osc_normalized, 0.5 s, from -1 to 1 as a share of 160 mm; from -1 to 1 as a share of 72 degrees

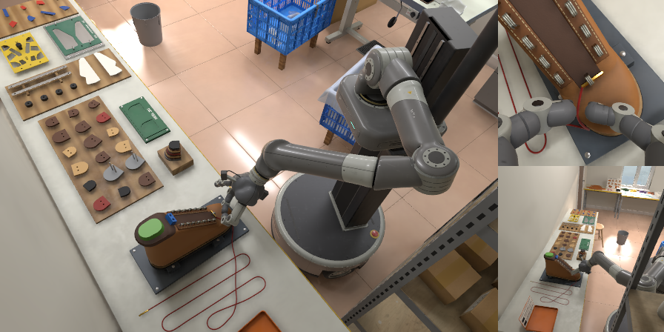R 621 255 96, 60 18 -78, -14 -93 -33, 8, tips 0 -17 158, 30 124 157, 0 14 160, -30 125 156. Base. Camera 701 771 1128, -16 -55 -82, -98 21 5

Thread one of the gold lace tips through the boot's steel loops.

[0.052, 0.021, -0.082, -0.001, -0.034, -0.070, 0.89, 0.000, 0.000, 0.000, 0.000, 0.000, 0.000, 0.000, 0.000, 0.000, 0.000, 0.000, 0.000, 0.000, 0.000, 0.000]
